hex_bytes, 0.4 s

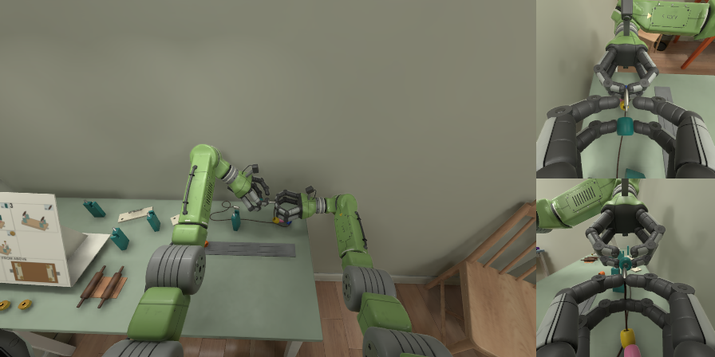R 21 557 490, -100 3 2, 2 0 100, 1, tips 19 -9 131, 18 8 131, -18 6 131, -18 -6 131. L -9 529 491, 70 71 -2, -2 0 -100, 15, tips 18 16 131, 18 -15 131, -18 -17 131, -18 16 131. Base. Camera 659, 0 66 76, 100 0 0

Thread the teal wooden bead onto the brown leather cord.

800800800800800800FFF800800800800800800800800800800800800800800800800800800E1E8008008008008008008008127F38007FF7F2800800800
